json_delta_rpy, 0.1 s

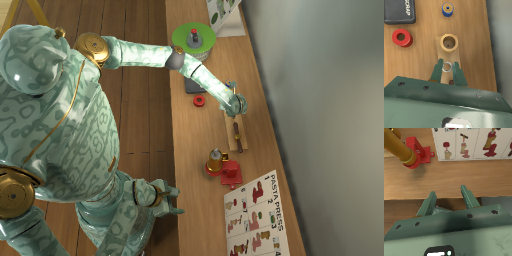R 403 -57 176, 50 26 -82, 46 -89 0, 60. L 514 439 97, -5 54 -84, 100 3 -3, 24. Camera 533 -356 1198, -13 50 -85, 97 24 -1

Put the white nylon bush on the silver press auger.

{"left": {"position": {"x": -2.2, "y": -18.1, "z": 12.4}, "rotation": {"roll": -2.4, "pitch": 0.8, "yaw": -6.3}, "grip": 0.00}}
